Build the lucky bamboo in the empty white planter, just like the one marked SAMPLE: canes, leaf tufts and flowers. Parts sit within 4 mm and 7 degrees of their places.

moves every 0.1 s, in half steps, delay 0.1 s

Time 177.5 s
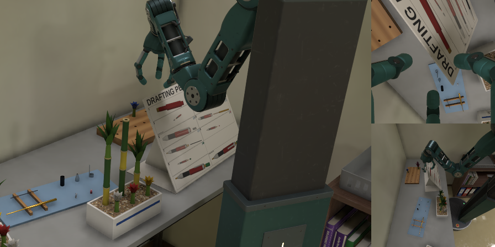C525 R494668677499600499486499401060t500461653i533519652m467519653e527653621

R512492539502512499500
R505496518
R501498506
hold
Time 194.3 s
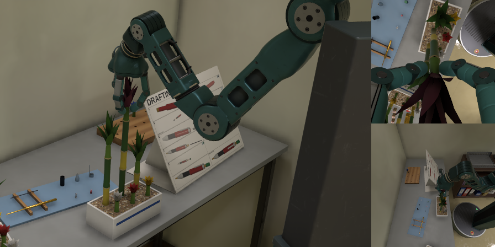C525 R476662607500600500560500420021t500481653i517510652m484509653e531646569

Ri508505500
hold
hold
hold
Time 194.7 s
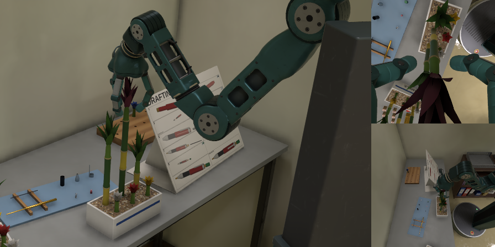C525 R476662607500600500560500420049t500467653i529517652m472516653e531646569

hold
hold
R500492500t500495500i504502500m496502500
R500480500
R500468500
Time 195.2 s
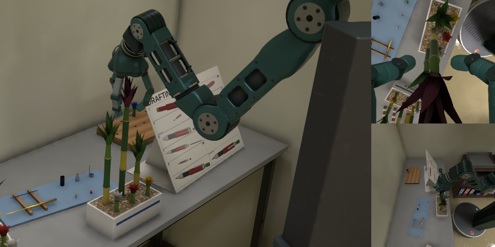C525 R476661607500600500560500420052t500466653i530517652m470517653e531646569

R500458500
R500442500
R502430499501500502500t500498500i502501500m498501500
R503436494506500508500t500492500i507504500m493504500
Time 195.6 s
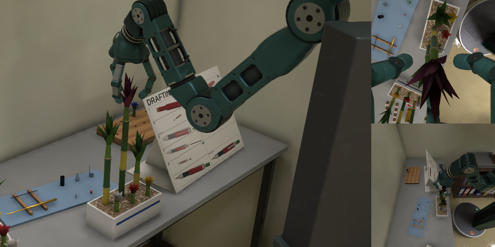C525 R476650607499600500560500420059t500462653i533519652m467519653e527643572

R503450485511500517500t500487500i511507500m488507500
R497460472513500520500t500487500i511507500m488507500
R486462460510500519500
R467466445507500517500
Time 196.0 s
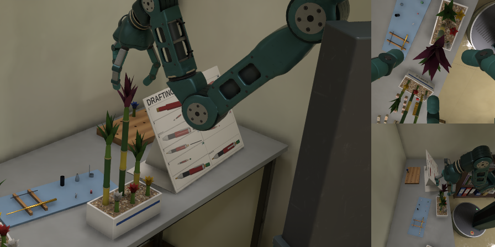C525 R476640604488599508559514421085t500449653i544525652m456525653e524641571

R449472434505500513500
R438480429502500508500
R435484424500500504500
R436486421500500500500
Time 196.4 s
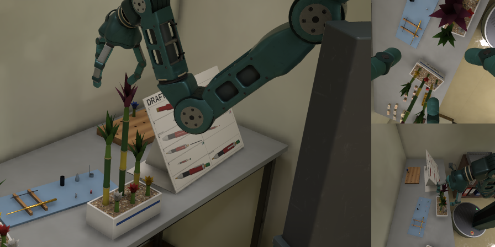C525 R465634590480597511558521421089t500447653i546526652m454527653e519640563

R440488421
R449488425500500496500
R460488433500500496500
R474490450500500496500
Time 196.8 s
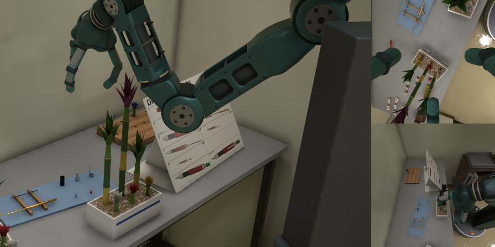C525 R453632574482598511558520421089t500447653i546526652m454527653e511635552

R483494468
R493496486
hold
hold
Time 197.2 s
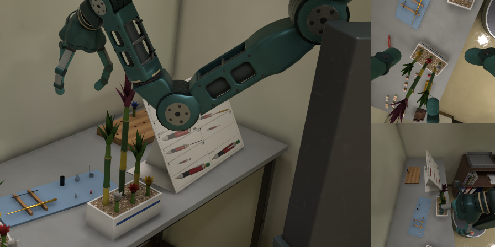C525 R449631568483598511558519421089t500447653i546526652m454527653e508631547

hold
hold
hold
hold
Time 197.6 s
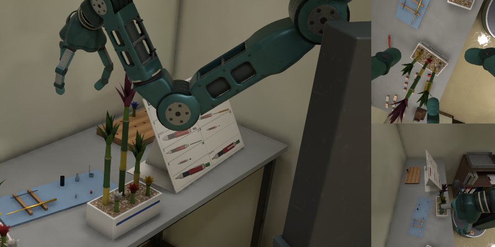C525 R450631568483598511558519421089t500447653i546526652m454527653e508631547

hold
hold
hold
hold
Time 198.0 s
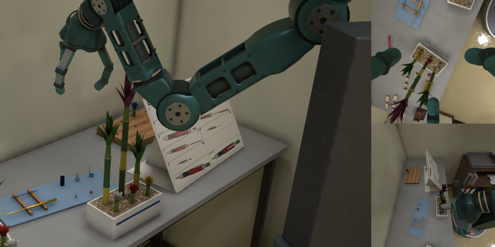C525 R450631568483598511558519421089t500447653i546526652m454527653e508631547

done
